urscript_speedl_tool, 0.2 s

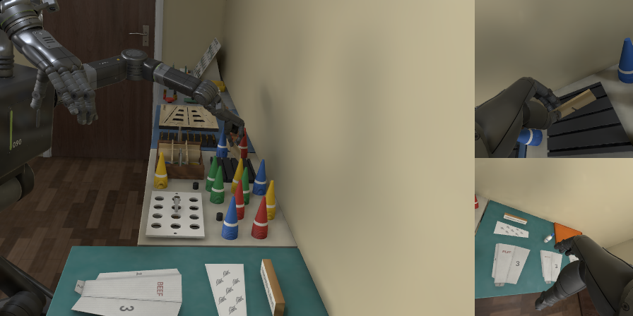R -289 245 760, 0 100 0, 95 0 -32, 96, tips 15 -12 123, 21 106 124, 4 106 125, -13 107 122, -28 104 102. L 42 564 1528, 6 100 2, -93 7 -36, 0, tips 15 -41 124, 25 -54 126, 6 -55 125, -10 -42 56, -22 -42 51. Base. Camera 680, 4 38 93, 99 -10 0

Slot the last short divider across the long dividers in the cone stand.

speedl(in_tool([0.001, 0.002, 0.001, 0.00, 0.00, 0.00]), a=5) # right
rq_move(0) # right
set_thumb([0.000, 0.000, 0.000]) # right
set_index([0.000, 0.000, 0.000]) # right
set_middle([0.000, 0.000, 0.000]) # right
set_ring([0.000, 0.000, 0.000]) # right
set_little([0.000, 0.000, 0.000]) # right
speedl(in_tool([-0.027, 0.107, -0.021, -0.03, -0.06, -0.71]), a=5) # left
rq_move(255) # left
set_thumb([0.000, 0.000, 0.000]) # left
set_index([0.000, 0.000, 0.000]) # left
set_middle([0.000, 0.000, 0.000]) # left
set_ring([0.000, -0.008, -0.004]) # left
set_little([0.000, 0.000, 0.000]) # left
set_base([0.000, 0.000, 0.00])
